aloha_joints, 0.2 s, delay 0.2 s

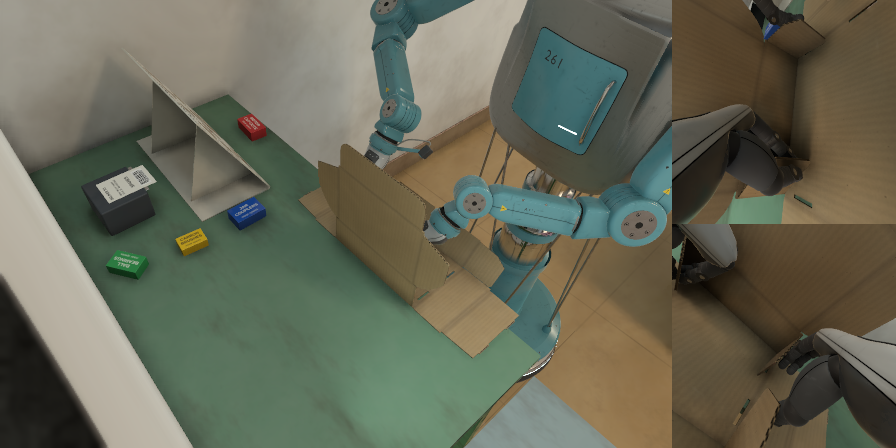R joints 54 40 -86 100 20 -57 70, 478 -156 51, 0 0 -100, 99 15 0, 53, tips 15 15 124, 21 81 125, 4 83 125. L joints 27 5 -45 81 -3 -62 6, 505 49 27, 17 28 -94, -82 57 2, 0, tips 16 -29 124, 20 -41 122, 4 -42 123. Torso joints 409. Base. Camera 961 472 849, -37 -56 -74, -85 53 2
[0.479, 0.094, -0.784, 1.416, -0.045, -1.077, 0.109, 0.00, 0.016, -0.029, 0.124, 0.020, -0.041, 0.122, 0.004, -0.042, 0.123, 0.946, 0.693, -1.495, 1.738, 0.353, -1.001, 1.222, 0.55, 0.015, 0.015, 0.124, 0.021, 0.081, 0.125, 0.004, 0.083, 0.125, 0.409, 0.000, 0.000, 0.000]

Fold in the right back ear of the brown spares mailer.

[0.442, 0.128, -0.801, 1.439, -0.061, -0.995, 0.104, 0.00, 0.022, -0.055, 0.114, 0.017, -0.022, 0.110, 0.005, -0.037, 0.120, 0.946, 0.692, -1.496, 1.733, 0.355, -0.996, 1.219, 0.62, 0.015, 0.010, 0.125, 0.021, 0.084, 0.126, 0.004, 0.085, 0.126, 0.409, 0.000, 0.000, 0.000]
